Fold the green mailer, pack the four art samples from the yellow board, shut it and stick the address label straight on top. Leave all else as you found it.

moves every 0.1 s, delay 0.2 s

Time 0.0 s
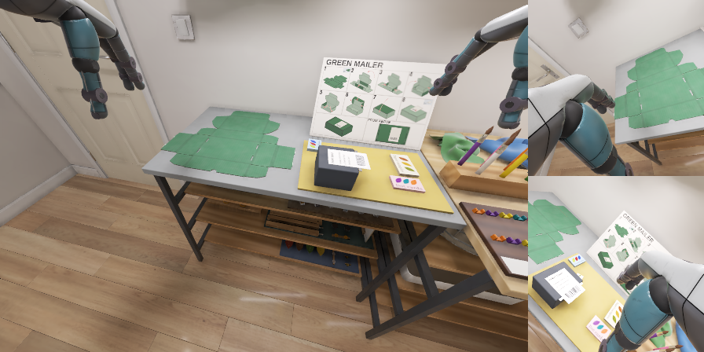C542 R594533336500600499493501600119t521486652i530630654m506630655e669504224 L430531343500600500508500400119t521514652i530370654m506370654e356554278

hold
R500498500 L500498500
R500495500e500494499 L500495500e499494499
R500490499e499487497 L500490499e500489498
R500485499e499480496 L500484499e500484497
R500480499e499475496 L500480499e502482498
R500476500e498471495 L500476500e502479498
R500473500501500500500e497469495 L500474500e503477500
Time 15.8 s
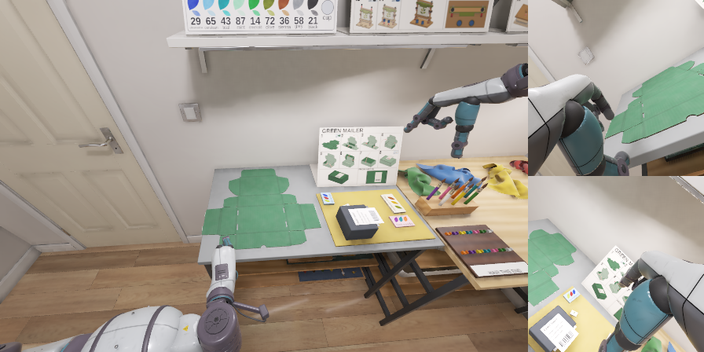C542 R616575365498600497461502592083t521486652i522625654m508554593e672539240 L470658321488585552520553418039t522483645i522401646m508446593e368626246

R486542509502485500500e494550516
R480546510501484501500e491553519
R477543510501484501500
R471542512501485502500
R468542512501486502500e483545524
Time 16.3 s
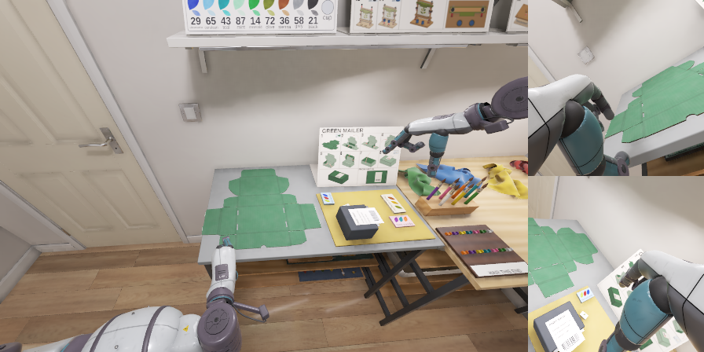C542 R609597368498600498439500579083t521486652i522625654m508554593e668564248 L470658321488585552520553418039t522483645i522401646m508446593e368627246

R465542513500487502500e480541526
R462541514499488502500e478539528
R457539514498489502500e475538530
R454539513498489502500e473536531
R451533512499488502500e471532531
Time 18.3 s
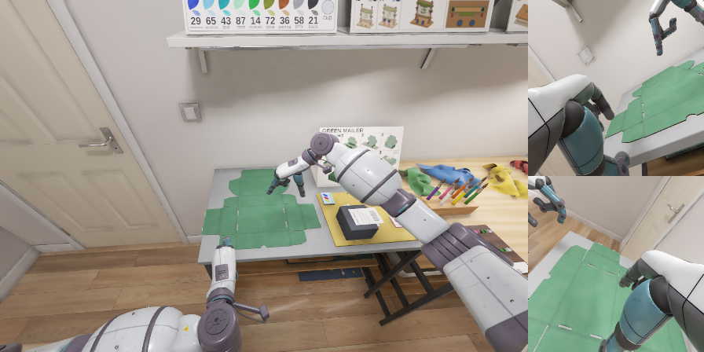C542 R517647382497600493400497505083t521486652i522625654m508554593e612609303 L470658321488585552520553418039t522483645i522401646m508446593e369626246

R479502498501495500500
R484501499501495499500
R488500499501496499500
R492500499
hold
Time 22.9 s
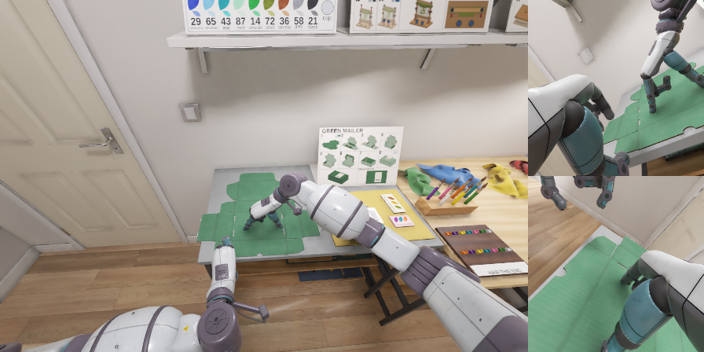C542 R497677359500600496400500493088t521484651i522630652m508554593e606624292 L470658321488585552520553418039t522483645i522401646m508446593e368626246

hold
Rt506510503i501500500
R500508497
R499510497t506510503i501498500
R499511497i501497501
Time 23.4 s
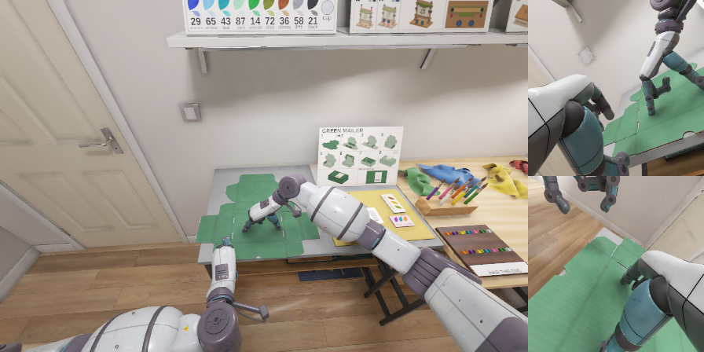C542 R497677359500600496400500493088t522485651i522632652m509554593e606624292 L470658321488585552520553418039t522483645i522401646m508446593e368626246

R500512497t506511503i501496501
R500512497t506512504i501496502
Ri501495502
Rt506513504
Ri501495502
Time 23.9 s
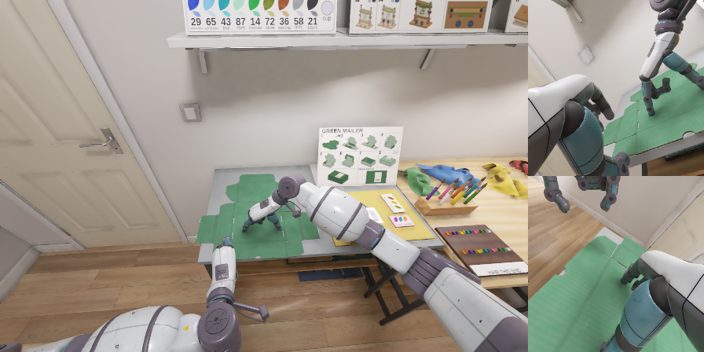C542 R496677359500600496400500493089t522484651i522632652m509554593e605624293 L470658321488585552520553418039t522483645i522401646m508446593e368627247

Rt506513504i501494502
Rt506514504
hold
Ri501493502
R500513497t505515504i501493503
Ri501492503
Rt505516505
Ri501492503
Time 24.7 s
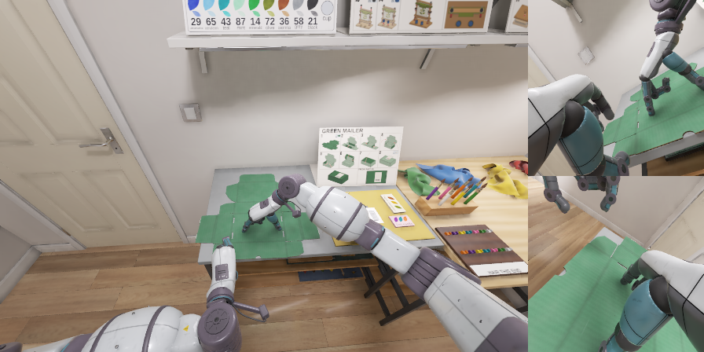C542 R496677359500600496400500493089t522484651i522631652m508554593e605624293 L470658321488585552520553418039t522483645i522401646m508446593e368626247

R500509498t506517505i502491503
R501501500
R504496506499501502500t506517505
R509496518499502502500
R513498528499503502500t500506501i499499500
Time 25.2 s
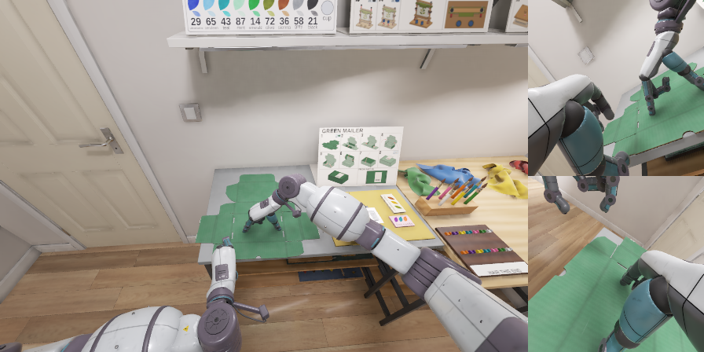C542 R497676359500600495400500493078t524492654i523626654m508554593e606624293 L470658321488585552520553418039t522483645i522401646m508446593e368627246

R515500531499503502500t498499500i499505499
R513503526499502502500t496491498i499507498
R508507515t495488497i499506498
R503510506t495488496
R501512501t495490497
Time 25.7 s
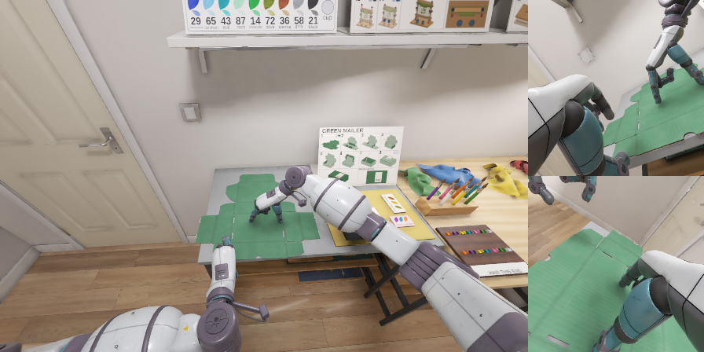C542 R503675371497600494400497497075t525496655i522628653m509554593e604622296 L470658321488585552520553418039t522483645i522401646m508446593e368626246

R501513500t495491497
hold
R502511496t496495498
R501511489t496495498i500505499
R499510483500498502500i500505498
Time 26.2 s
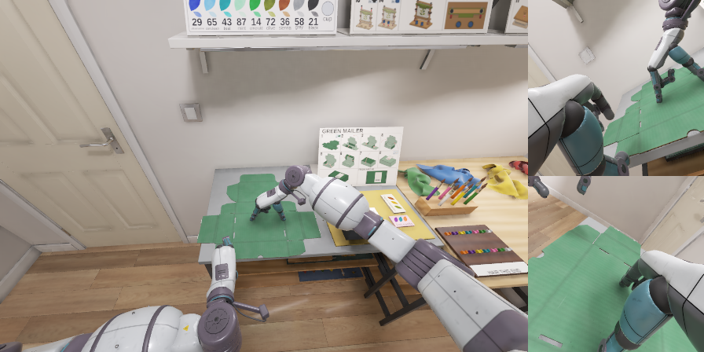C542 R502677372499600494400499498084t523486652i522626654m509554593e604622297 L470658321488585552520553418039t522483645i522401646m508446593e369627247

R498510479i501504499
R497509477499498502500
R496508477t508502501
R495508477498498502500t511505503
R495507477t512508504i502497501
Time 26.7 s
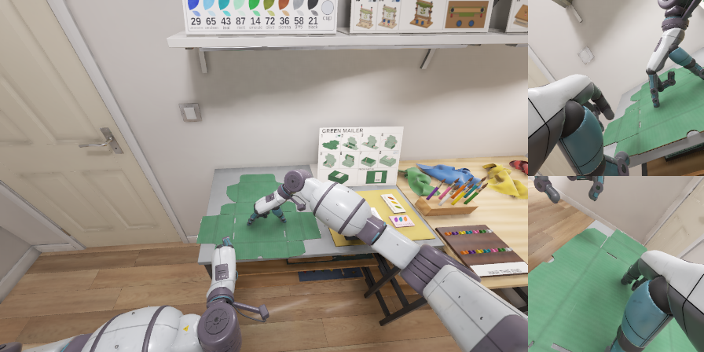C542 R501677364499600495400499495095t513478648i520633651m509554593e606624293 L470658321488585552520553418039t522483645i522401646m508446593e368626246

R496507480t511510505i502496502
R497507487t511512506
Rt510514506i502496502
R499508496499500502500t509515506
Rt509516505i502495502
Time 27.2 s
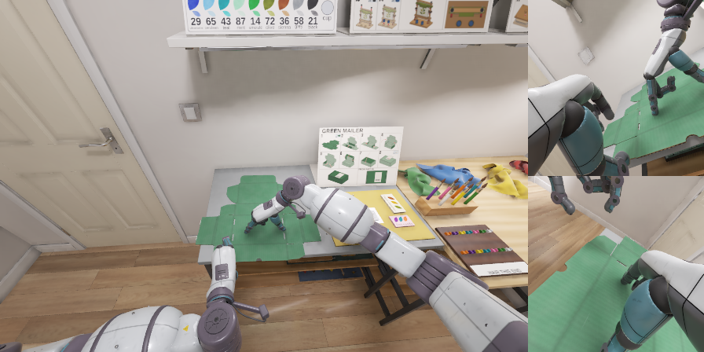C542 R499677357499600494400498493094t520479649i521632652m508554593e608625290 L470658321488585552520553418039t522483645i522401646m508446593e368626246

R499508496499500502500t508517505i501495502
Rt508519505i501494502
R499506496t507519505
R498504495499500501500t506519505i501494502
R497504491t505518505i501495502
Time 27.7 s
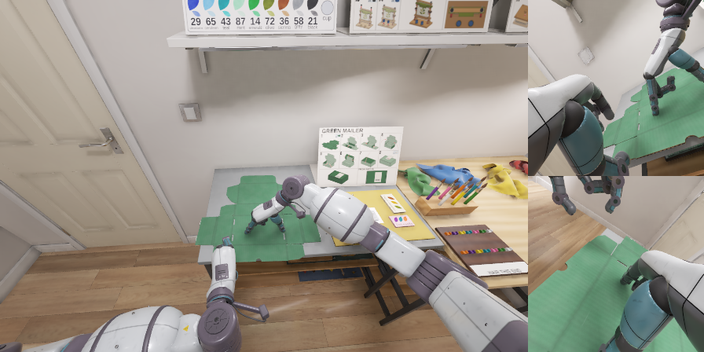C542 R499677357499600494400499493089t524483651i522630653m508554593e608625291 L470658321488585552520553418039t522483645i522401646m508446593e368626246

R496504487499499502500
R495505483499498502500t502512503
R495506481499498502500t502509502i500499500
R495506481499498502500t502507502i500501500
R496506483499498502500t502505501
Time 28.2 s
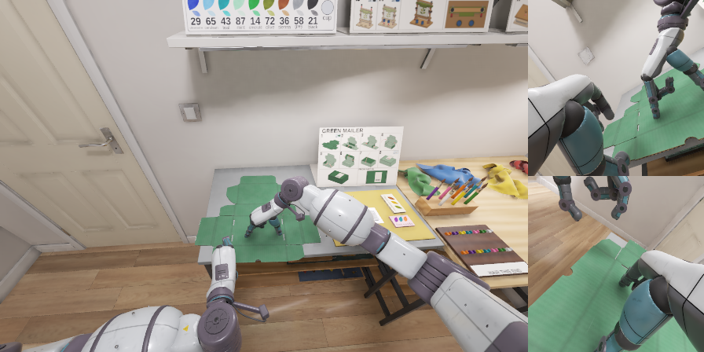C542 R498676352500600495400500490077t524493654i523626654m508554593e608625289 L470658321488585552520553418039t522483645i522401646m508446593e368626246

R496506487t503504501i500504498
Rt503503501i500505498
Rt504502501
R500506497t504501501i500507498
Rt504501500i500508497
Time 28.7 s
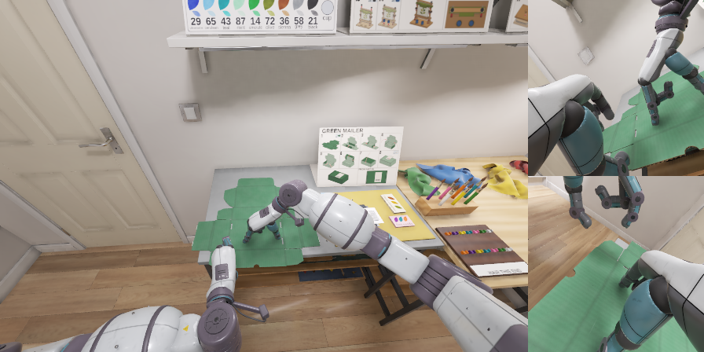C542 R496676348500600494401499488078t521491653i522624654m509554593e609626288 L470658321488585552520553418039t522483645i522401646m508446593e368626246

Rt504500500i500508497
Rt505499500i500506498
Rt505499500
Rt505498500
Ri499500500
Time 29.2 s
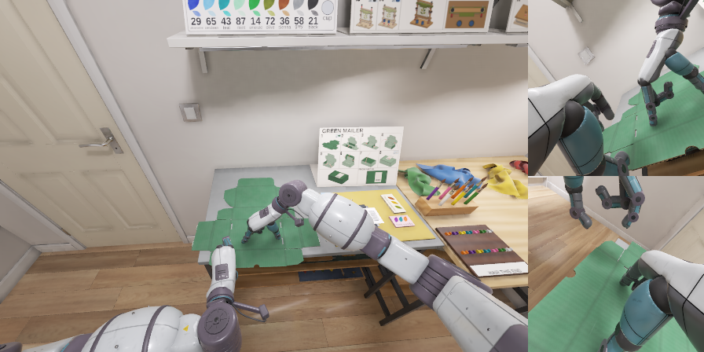C542 R496676347500600494401499488083t521490653i522631652m508554593e609626288 L470658321488585552520553418039t522483645i522401646m508446593e369626246

R502502499t505498499i500497501
R503494501t504498499
R508490507500502501500
R516491519500504500500t500498499
R523497527500505499500t497499500
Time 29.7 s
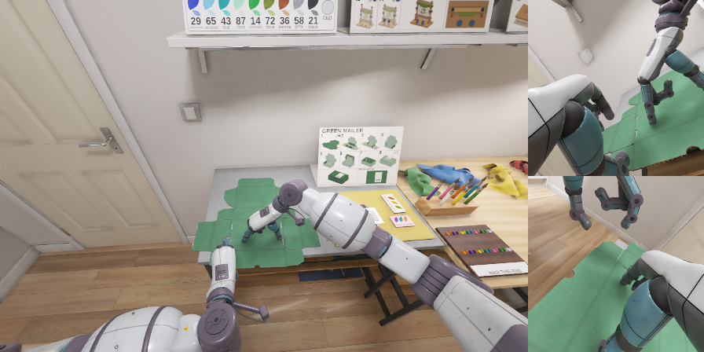C542 R498674348500600494401499489085t525487652i522630653m508554593e610625288 L470658321488585552520553418039t522483645i522401646m508446593e368626246

R525500531500506499500t496500500
R522503527500505499500
R514508517500503499500
R505513506
R500514501
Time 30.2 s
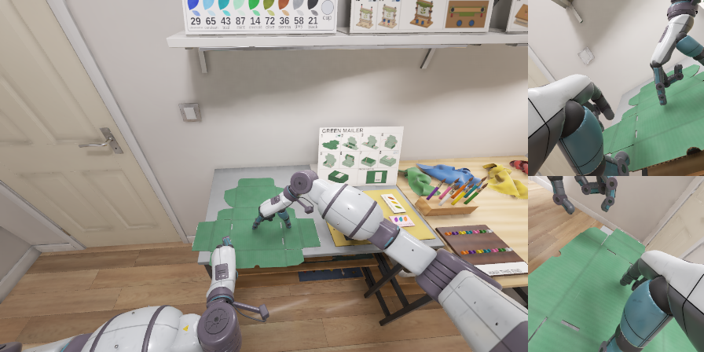C542 R508674361501600494400500497085t521487652i522630653m509554593e612622290 L470658321488585552520553418039t522483645i522401646m508446593e368626246

R500511500
R501508499
Ri499499500
hold
hold
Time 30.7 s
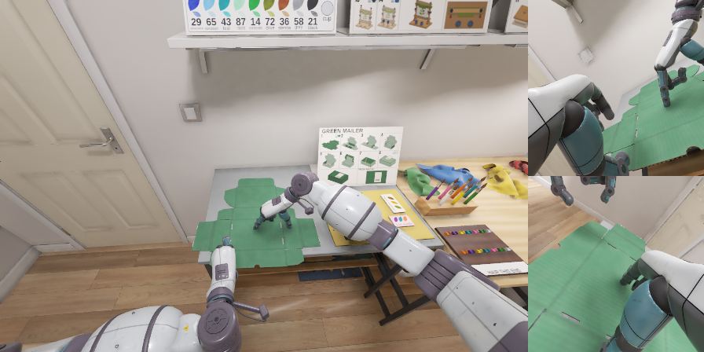C542 R508677362501600494400500497086t521486651i522630652m509554593e611623290 L470658321488585552520553418039t522483645i522401646m508446593e368626247

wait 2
Ri500498501
hold
R500509500t501501500
R500510500i501498500
R501511500t501503500
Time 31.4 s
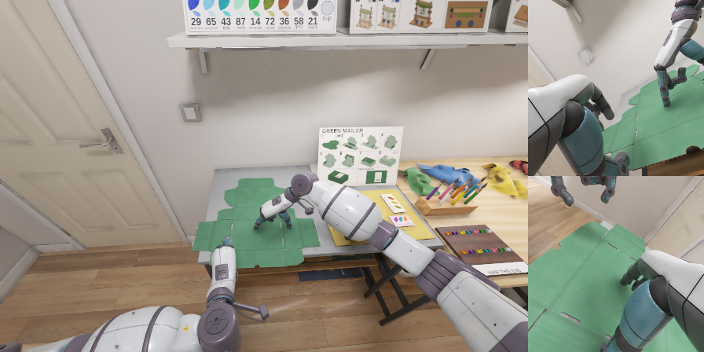C542 R508677362500600494400500497086t521486651i521630653m509554593e611623290 L470658321488585552520553418039t522483645i522401646m508446593e368626246

R501512500t501506501
Rt501506501i500496501
Rt501507502i500493503
Ri500490503
Ri500488504
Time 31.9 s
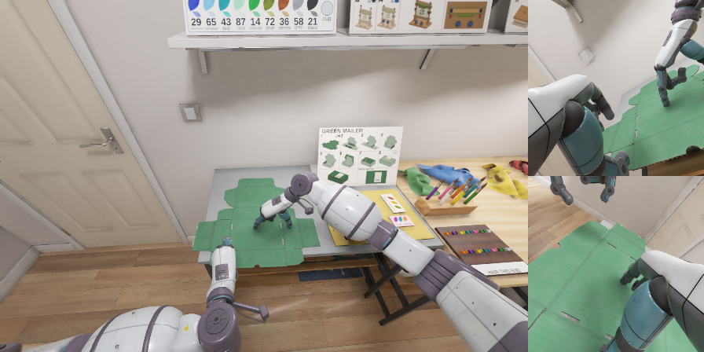C542 R508677362501600495400501497087t522486651i522631651m509554593e611623291 L470658321488585552520553418039t522483645i522401646m508446593e368627247

Ri500487503
Rt500507502i500486504
Ri500486503
Ri500485504
Ri500484504
hold
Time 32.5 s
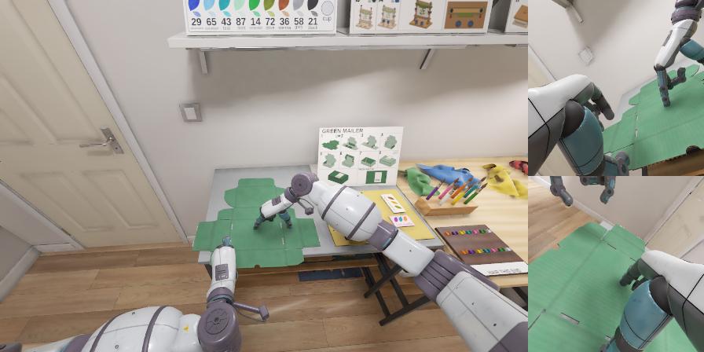C542 R508677362500600494400499497087t522484651i522628653m509554593e611623290 L470658321488585552520553418039t522483645i522401646m508446593e369627247

Rt500507501
Ri501485503
hold
hold
hold
hold
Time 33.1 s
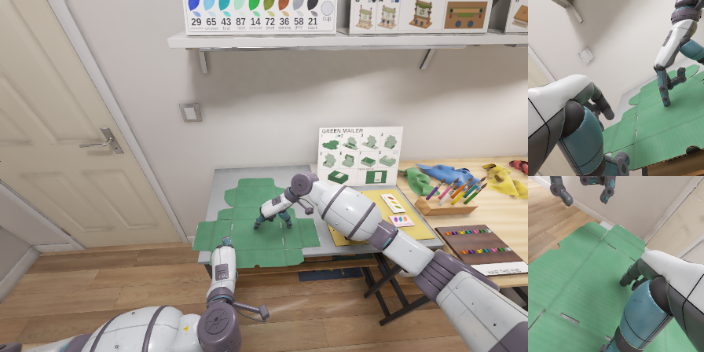C542 R508677362500600495400500497085t522485651i522628653m508554593e611623290 L470658321488585552520553418039t522483645i522401646m508446593e369627247

hold
hold
hold
Rt499507502
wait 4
L502519503501501501500
Rt499507501 L503537504502502501500e503506494
L503547504503502501500e505507494
L503543507503502501500e505506496
L502533512e506504500
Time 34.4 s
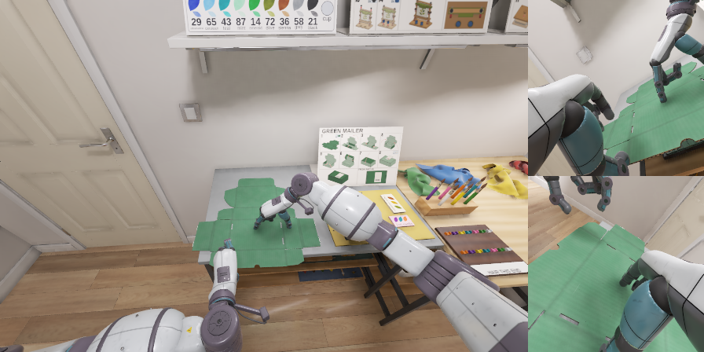C542 R508677362500600494400499497085t521485651i522627653m509554593e611623290 L471667322488583554518555419039t522483645i522401646m508446593e370628245

Rt499507502 L500523517e504502504
L499508521e502499508
L499498522e500497510
L500485517498500499500e498495511
Rt499507501 L500479512496500499500
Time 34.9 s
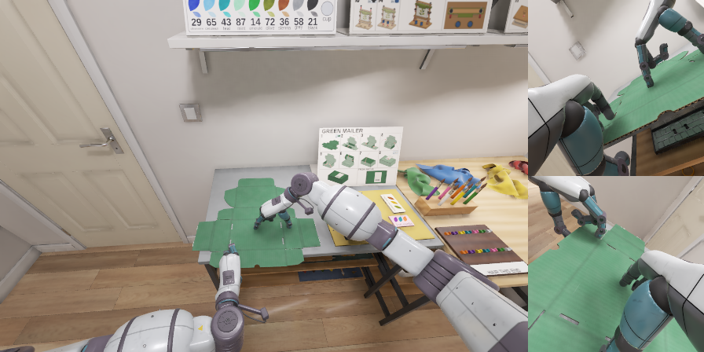C542 R507677362500600494400499497085t521485651i522627653m509554593e611623290 L471679328488582556517557420039t522483645i522401646m508446593e372630246

Rt499506501 L499474511495499499500
L499474513495497499500
L499476517495497499500e502495515
R502514499t499506501 L499479522495497499500e503494518
L499483526496497499500t500497499e505495519
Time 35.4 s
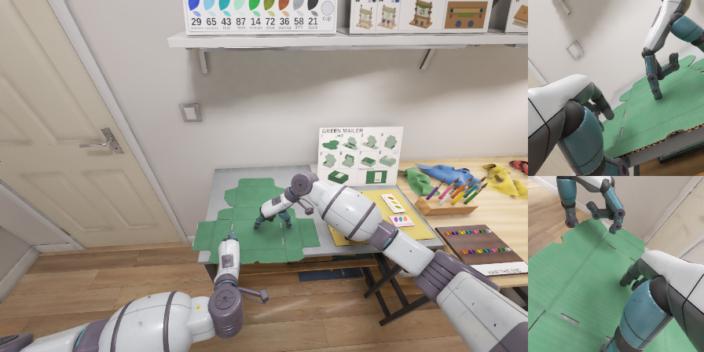C542 R508677362500600495400500497084t521486651i522627653m508554593e611623290 L471668335488586550520552417041t522485646i522401646m508446593e372627253

L499488528497497499500e507497517
L498494529498497499500t501496499e507499516
L498498530499497500500t501496499e508500514
L499504530e508501513
L499507529t501496499e507500511
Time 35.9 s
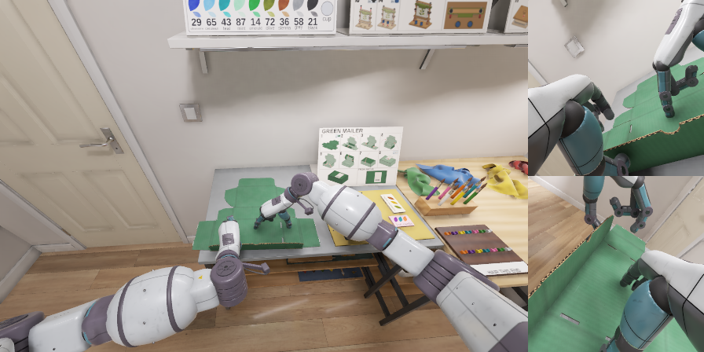C542 R507677362500600495400500497084t521486651i521627653m509554593e611623290 L470662346487588545524547415041t521485645i522401646m508446593e374625261

R502513499t500506502 L499507520e504500506
Ri503485504 L499502509501499499500t502496499e501500501
L498499493e497500495
Rt499506501i503486504 L497498482e494500490
Rt499506501i503486503 L497499476t501500500e493501487
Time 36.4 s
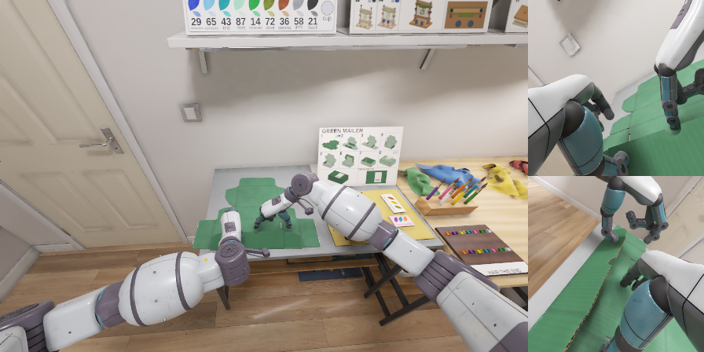C542 R507677362499600495400499498084t522486651i520626653m508554593e611623290 L470663354487589544525546415037t522481645i522401646m508446593e376625263

L497501475t500503503i500498503e493502486
Ri503486503 L495505476500500500500t500503504e490500484
Ri504486504 L491508479500501498500t499503503e486496482
L485509483501502497500t499504505i499497506e479490478
L482511485501503496500t497505505i499496505e476488477
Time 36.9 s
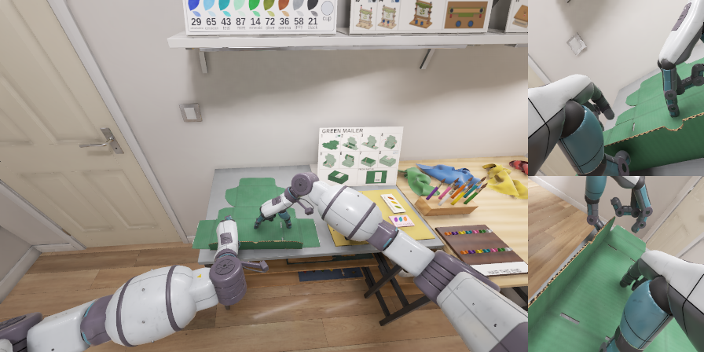C542 R507677362500600495400499498083t522487651i521626653m509554593e611623290 L467663342487588545526547415040t523483647i522399649m508446593e371625255

Ri503486503 L487507491501502497500i500497504e483490485
L495504497t499503502
Lt503502501
hold
Lt501500500
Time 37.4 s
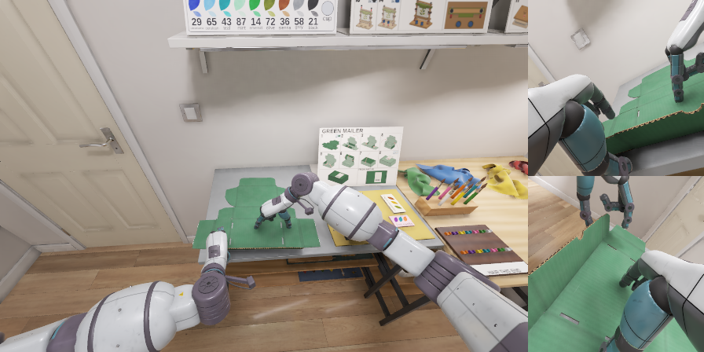C542 R508677363499600495400499498083t522487651i522626654m508554593e612623290 L462666337493588547525547416048t520489653i521395655m508446593e364621249

hold
hold
L500501502
L500502503
hold
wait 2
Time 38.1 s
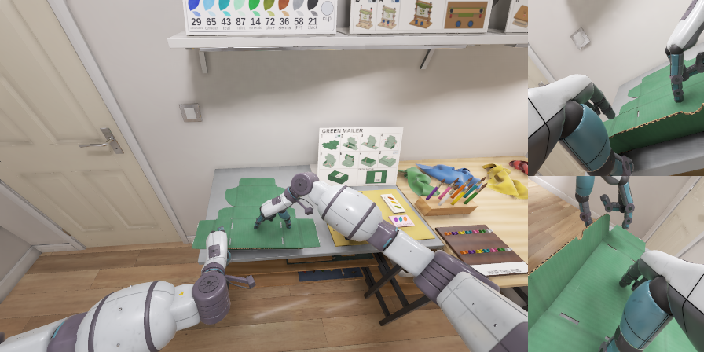C542 R508677362500600495400499498083t522487651i522626654m509554593e611623290 L462666337493588547525547415048t522489653i522395655m508446593e364621249

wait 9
Rt498505500
hold
hold
Rt498506502
hold
hold
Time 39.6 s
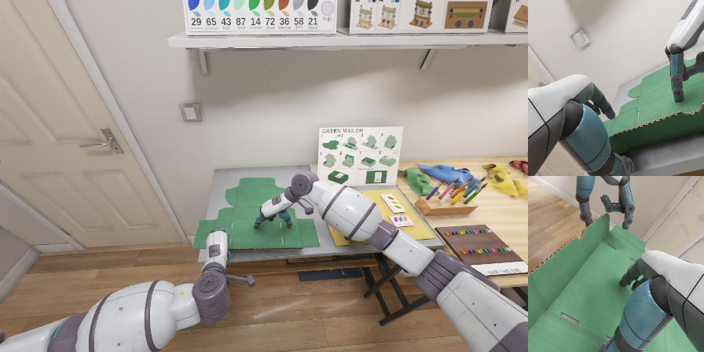C542 R508677362500600495400500498083t522487651i522626654m509554593e611623290 L462666337493588547525547415048t522489653i522395655m508446593e364621249

hold
Rt498505500
hold
hold
hold
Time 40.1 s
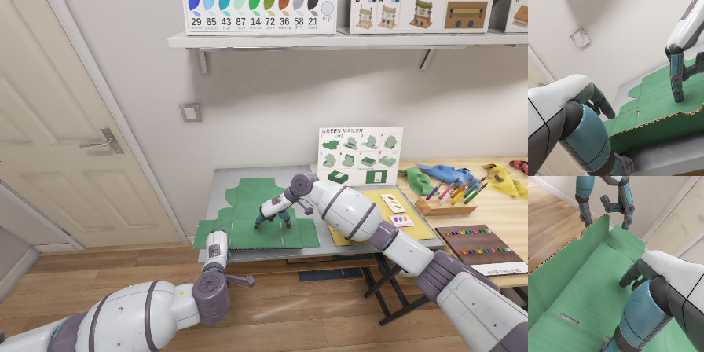C542 R507677362499600495400499498083t522486651i522626654m509554593e611623290 L462666337493588547525547415048t522489653i522395655m508446593e364621249

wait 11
Rt499505501
hold
hold
hold
hold
hold
hold
hold
hold
hold
L491500503501502497500t500501500i500499500
L481499505501505494500
L474498507502506492500t500505500i500495500
L474498508502507492500t500501500i500499500
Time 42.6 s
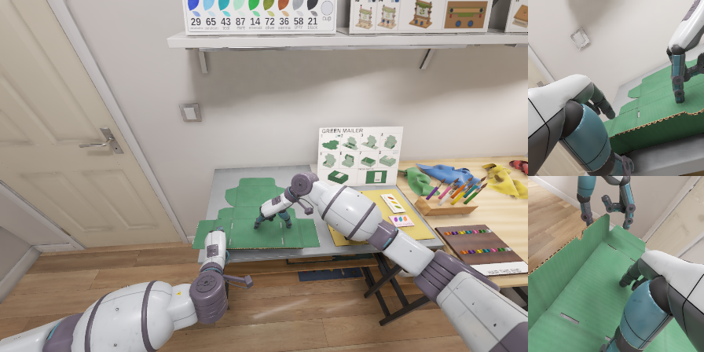C542 R507677362500600495400499498083t522487651i522626654m509554593e611623290 L459666338497588548525547415049t522490653i522394655m508446593e360617247

L479499512500508491500t500504500i500497500e473467489
L485498518498509490500t500504500i500497500e477468496
L490496523496510489500e481470501
L494496526494510489500e485473503
L499495526493510490500e490478508
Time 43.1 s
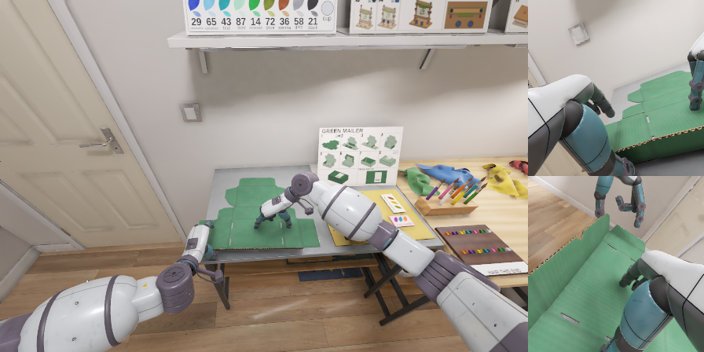C542 R508676362500600495400499498083t521487651i522626654m508554593e611623290 L451664344518587546519543412057t522495653i522389655m508446593e347602242

L504496526493509491500e495484513
L510499523492508492500t500498500
L515500522492507494500
L519501519491506495500t500497501
L521503517490505497500
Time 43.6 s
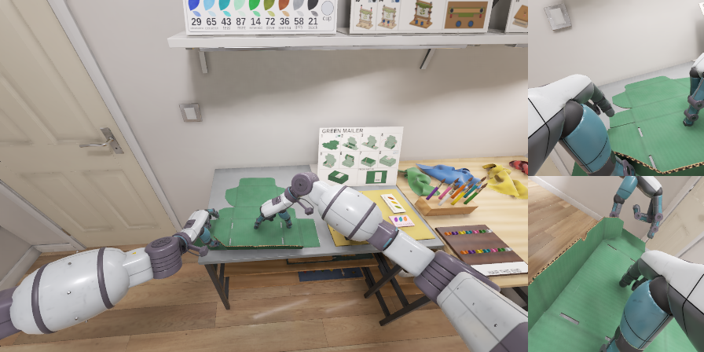C542 R508676362500600495400499498083t522487651i522626654m508554593e612623290 L455663355536588531511529405059t521497653i522389655m508446593e346595250

Ri502486503 L523505514489505498500
L523508512489505499500t502498500
L523509509489504500500t502498500e513495532
L524510505489504501500
L522511501490503501500
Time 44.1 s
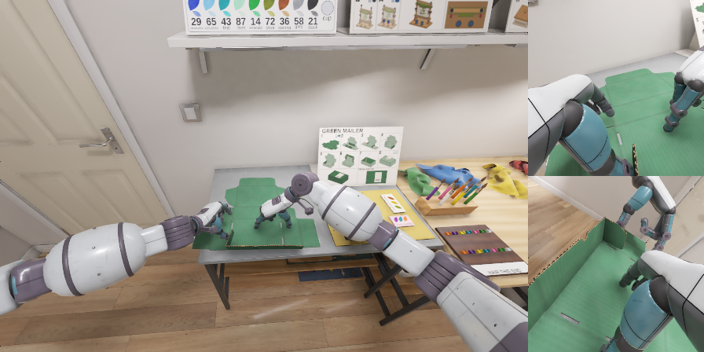C542 R508676362500600495400499498083t522487651i522626654m508554593e611623290 L466666360541591511503511401057t520494653i522389655m508446593e352594265

L521513497490502500500t502500500
L519514494492502499500t502501500
L516513492494502499500
L503505499498501500500
L489497509502499501500t501502500
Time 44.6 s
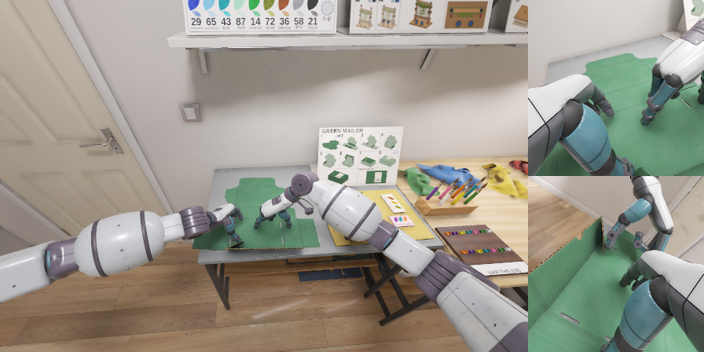C542 R508676362500600495400499498083t522487651i522626654m508554593e611623290 L476672357541591495498496400056t522494654i522389655m508446593e358595274

L480492514504498501500
L479492512505498501500t500502499e490491493
L479492507506498502500t499502499
L477494502506497502500
L477495497505497502500t499500500
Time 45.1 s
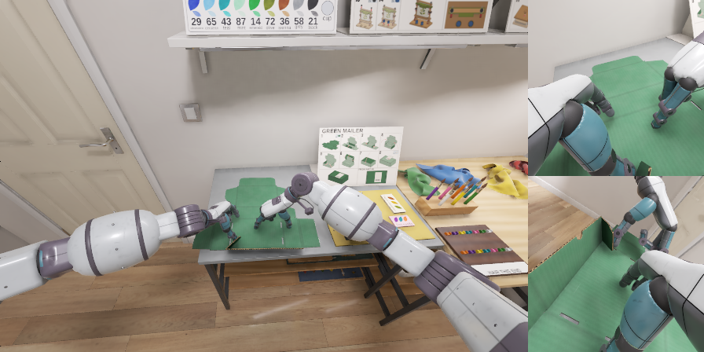C542 R508676362500600495400499498083t522487651i522626654m508554593e611623290 L468668362539592502500502400058t523495653i522389655m508446593e354592271

L477495494504497502500
L478496492502497502500
L477495492500497503500
R502510498 L471492500496497506500e489480495
R500508498 L465489509493497507500t500499500i500501500e491473503
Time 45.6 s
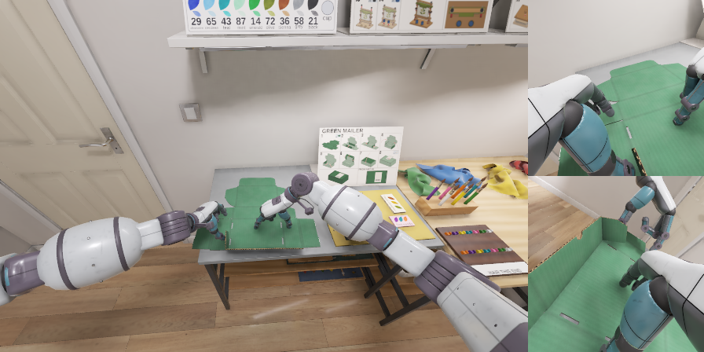C542 R508676362500600495400499498083t521487651i522626654m508554593e612623290 L456665359535593510506508401058t522496653i522389655m508446593e347589261

R489507498i503487503 L460490517491498502500
R477508498i503488503 L459495518491498495500t500497500i500502500
R468509497499498498500 L458500517492498488500t499496500i500503500m500500499
R465511497t500498501 L459501517494498484500t500489500i501509500m500500497
R466512497500498496500t501496500i501506499 L461502516495498483500t500498500i500502500m500499500
